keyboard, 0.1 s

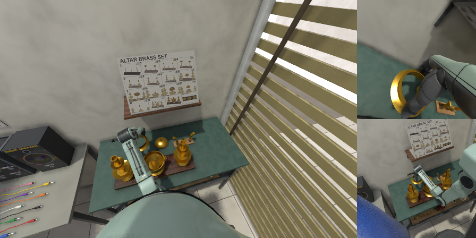R -290 758 509, 0 100 1, -2 -1 100, 110, tips 20 -13 147, 27 116 150, 5 116 149, -17 110 146. Base. Head -12 46. Camera 936, 0 72 69, 100 0 0

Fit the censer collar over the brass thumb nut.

> d11 r14 s13 e1 x15
